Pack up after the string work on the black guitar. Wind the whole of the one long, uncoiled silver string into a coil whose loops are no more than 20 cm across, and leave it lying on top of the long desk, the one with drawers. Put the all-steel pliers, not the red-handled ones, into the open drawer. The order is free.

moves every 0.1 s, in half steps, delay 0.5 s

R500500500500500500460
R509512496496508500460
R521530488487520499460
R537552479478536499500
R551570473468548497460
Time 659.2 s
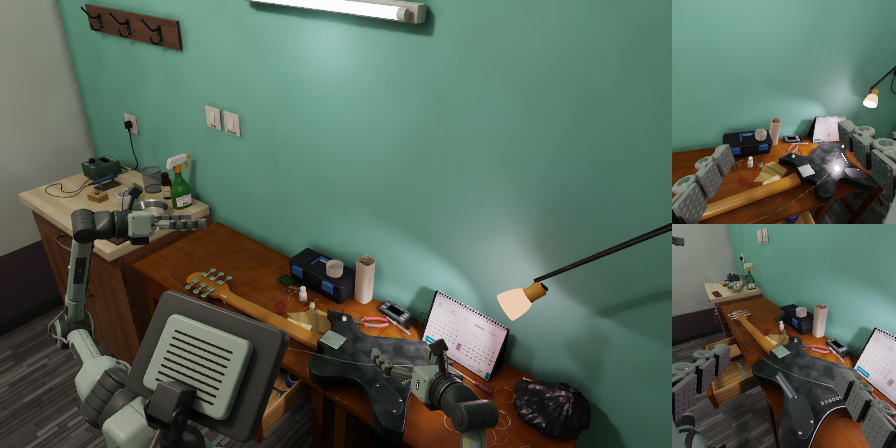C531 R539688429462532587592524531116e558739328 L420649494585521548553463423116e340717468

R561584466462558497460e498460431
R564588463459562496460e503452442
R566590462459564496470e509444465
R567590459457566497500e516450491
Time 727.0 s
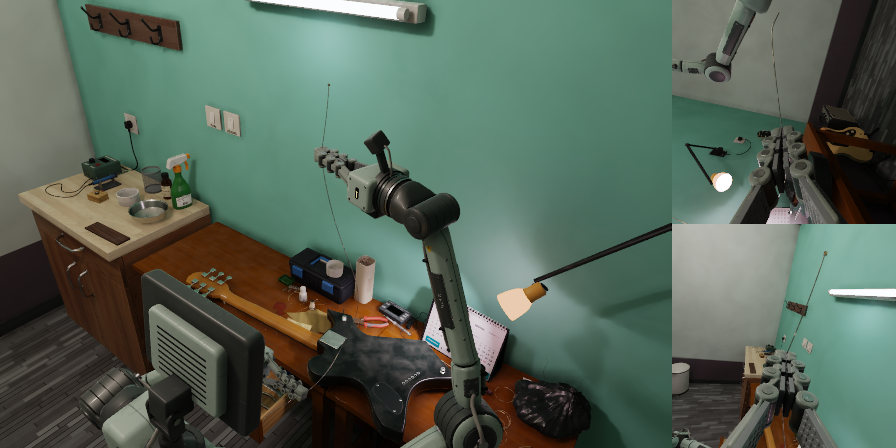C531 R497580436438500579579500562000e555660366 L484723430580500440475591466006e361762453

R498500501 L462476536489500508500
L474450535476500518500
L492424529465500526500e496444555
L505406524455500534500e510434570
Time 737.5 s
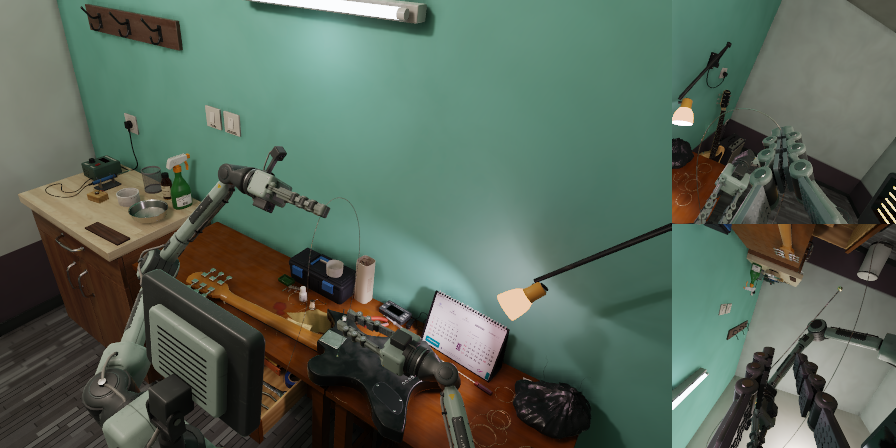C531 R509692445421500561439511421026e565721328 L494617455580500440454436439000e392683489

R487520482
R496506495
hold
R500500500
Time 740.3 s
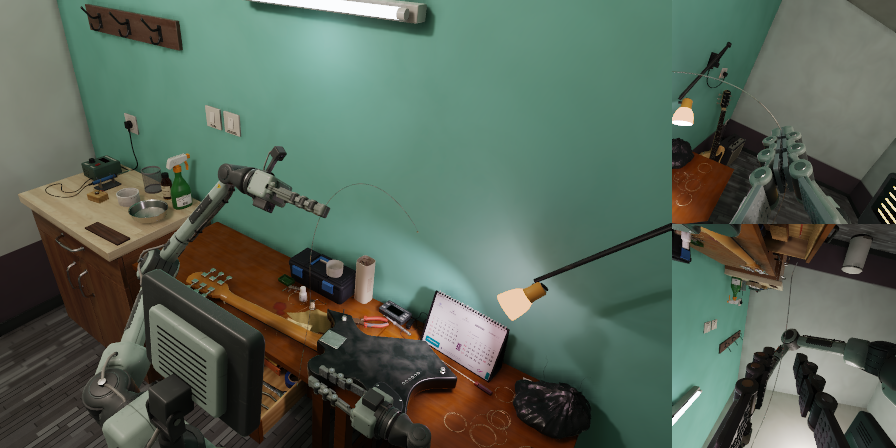C531 R497710429420500560440500420026e561721309 L494617455580500440454436438000e392683489

hold
hold
hold
hold
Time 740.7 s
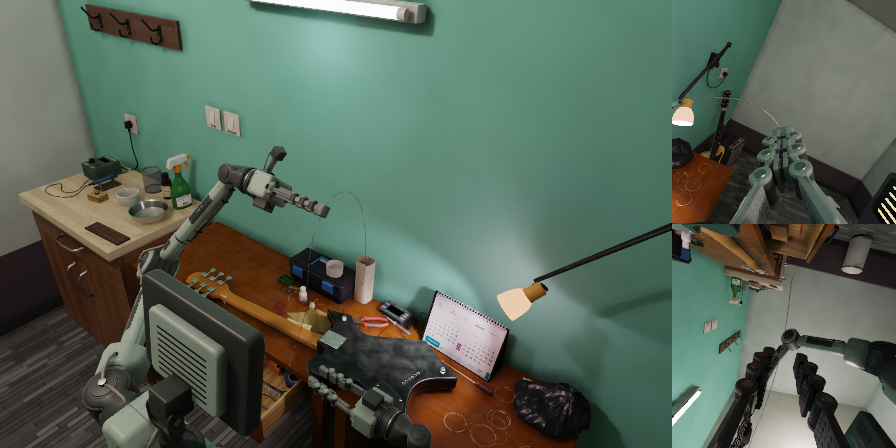C531 R497710429420500560440500420026e561721309 L494617455580500440454436438000e392683489

hold
hold
hold
hold
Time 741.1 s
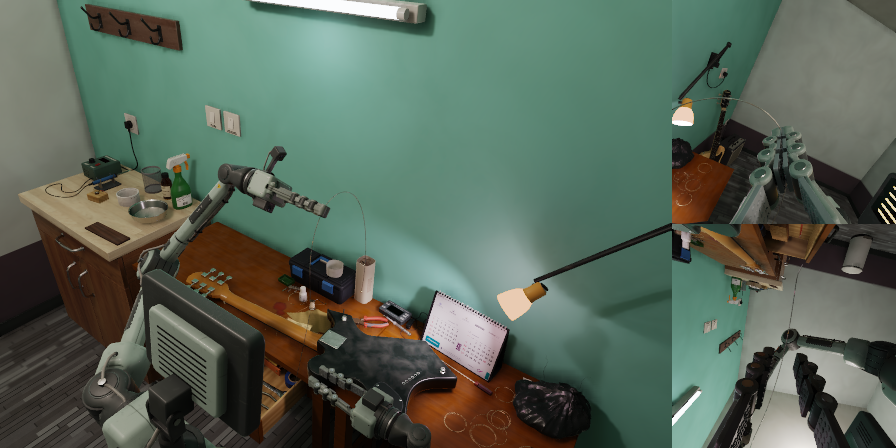C531 R497710429420500560440500420026e561721309 L494617455580500440454436438000e392683489

hold
hold
hold
hold
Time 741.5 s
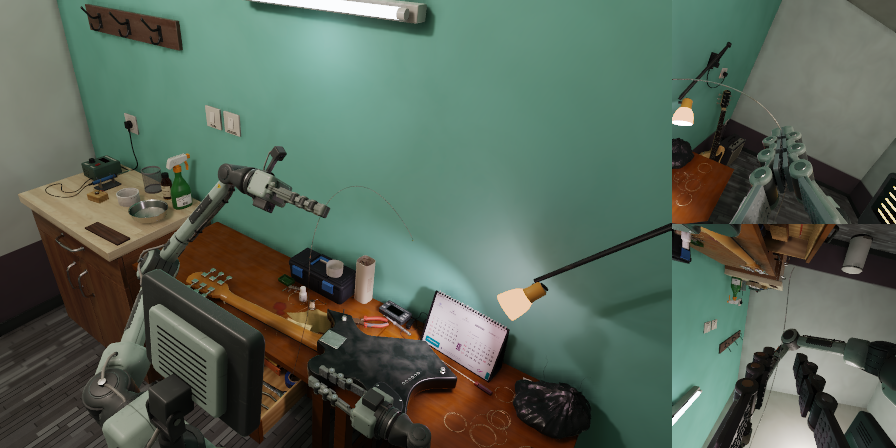C531 R497710429420500560440500420026e561721309 L494617455580500440454436438000e392683489

hold
hold
hold
hold
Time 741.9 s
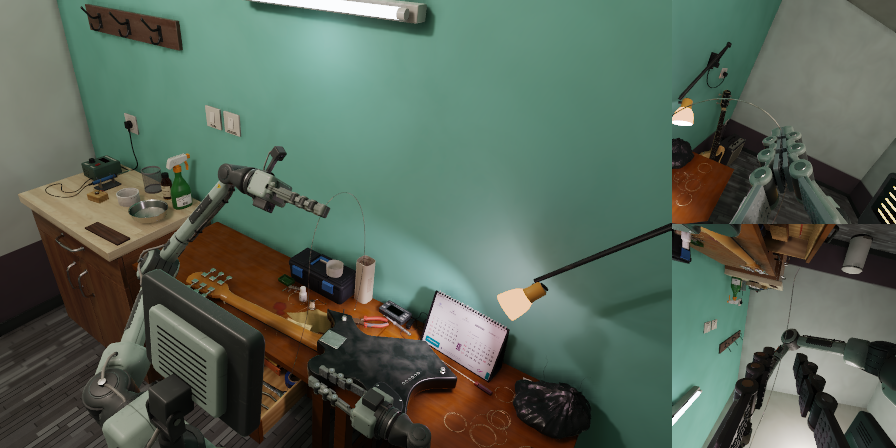C531 R497710429420500560440500420026e561721309 L494617455580500440454436438000e392683489

hold
hold
hold
hold
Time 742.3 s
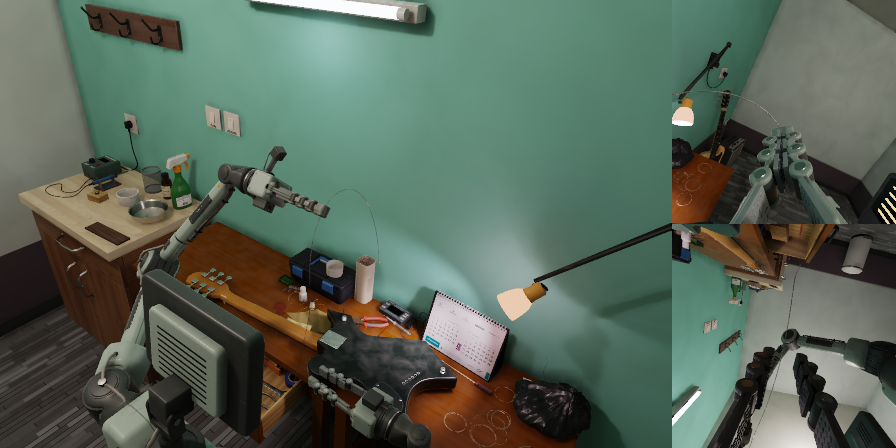C531 R497710429420500560440500420026e561721309 L494617455580500440454436438000e392683489

hold
hold
hold
hold
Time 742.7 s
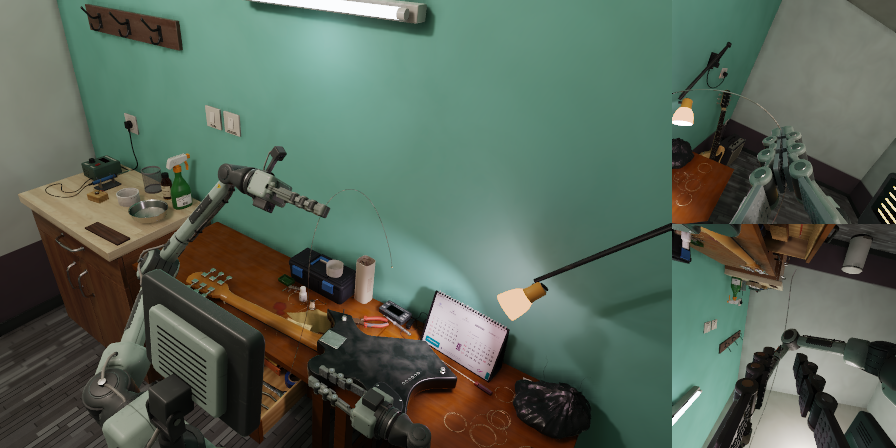C531 R497710429420500560440500420026e561721309 L494617455580500440454436438000e392683489

hold
hold
hold
hold
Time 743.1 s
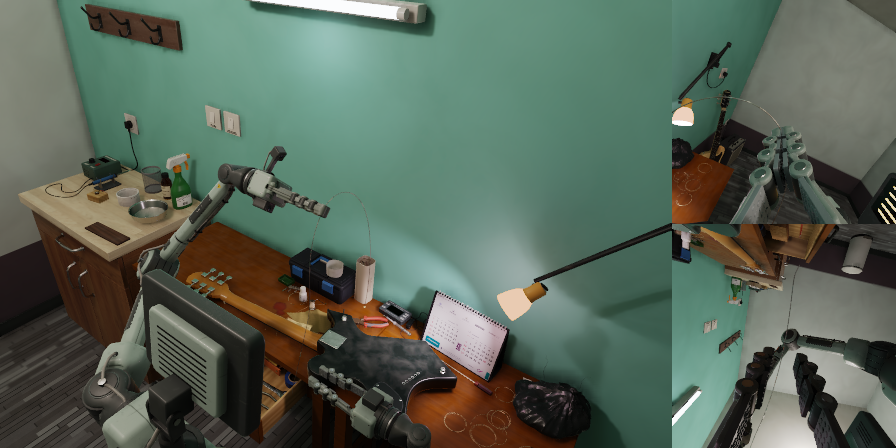C531 R497710429420500560440500420026e561721309 L494617455580500440454436438000e392683489

hold
hold
hold
hold
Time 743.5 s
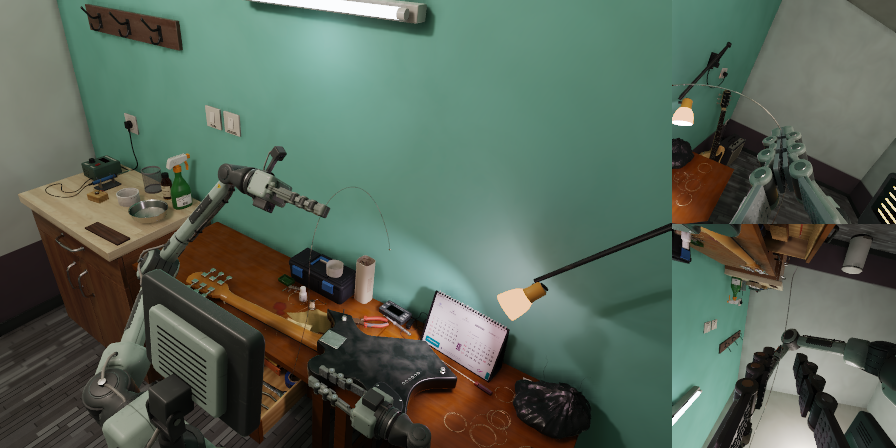C531 R497710429420500560440500420026e561721309 L494617455580500440454436438000e392683489

hold
hold
hold
hold
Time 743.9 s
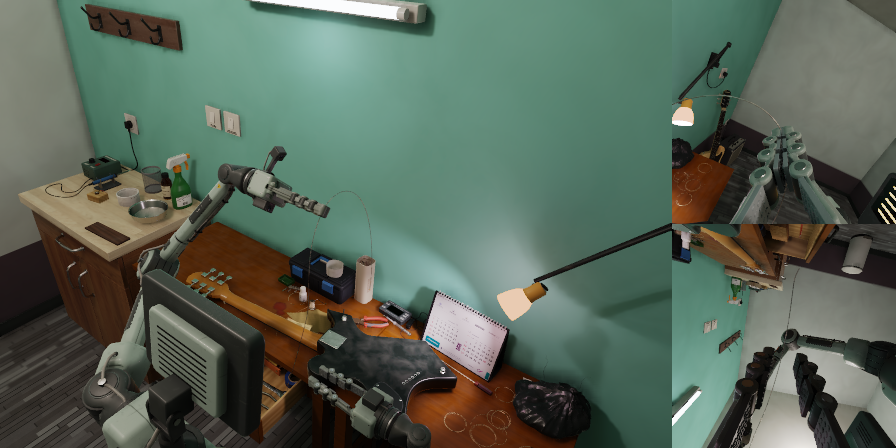C531 R497710429420500560440500420026e561721309 L494617455580500440454436438000e392683489

hold
hold
hold
hold
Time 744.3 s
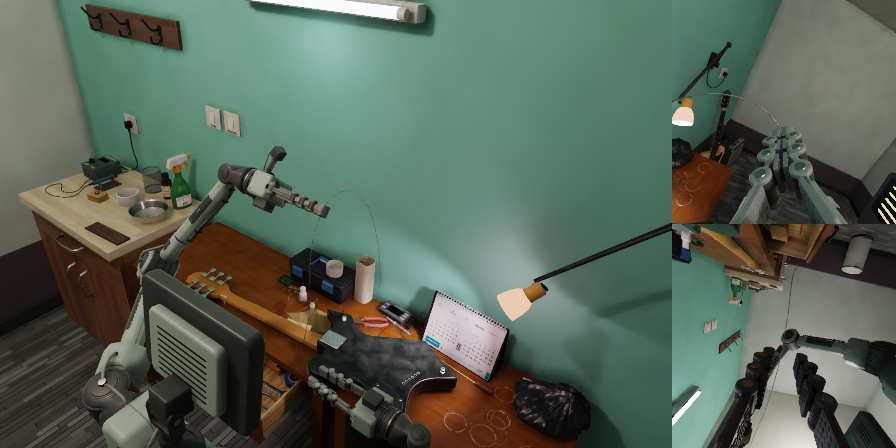C531 R497710429420500560440500420026e561721309 L494617455580500440454436438000e392683489

hold
hold
hold
hold
